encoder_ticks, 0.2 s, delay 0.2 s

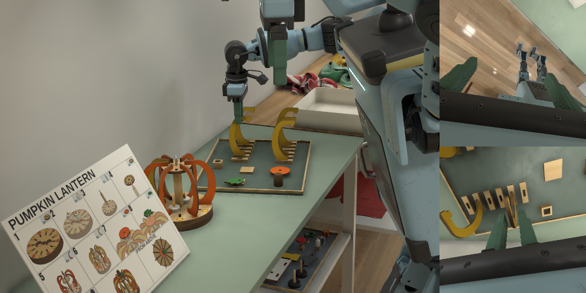R joints 64 88 -58 90 -92 82 13, 373 -601 140, -1 0 -100, 19 98 0, 20. L joints 6 135 45 104 -38 102 -138, 322 288 531, 0 0 -100, 0 -100 0, 110. Torso joints 486. Base. Camera 407 1362 812, 1 -93 -36, -100 0 -5
2780,3045,1391,3076,1005,2981,2200,20,2119,3587,2559,3228,1615,3207,476,110,486,0,0,2048

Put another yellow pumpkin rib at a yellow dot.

2780,3045,1391,3076,1005,2981,2200,0,2119,3587,2559,3228,1615,3207,476,110,486,0,0,2048
